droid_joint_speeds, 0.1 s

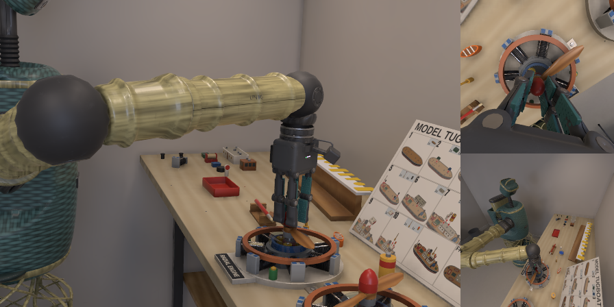R joints 141 69 48 113 -72 -90 -91, 625 -429 109, -1 1 -100, -79 -62 0, 24. Torso joints 394. Camera 287 -1454 457, 20 96 -21, 98 -20 4

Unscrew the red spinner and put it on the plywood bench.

[-0.13, 0.05, 0.19, 0.00, -0.06, -0.08, -1.94, 0.83, -0.001]
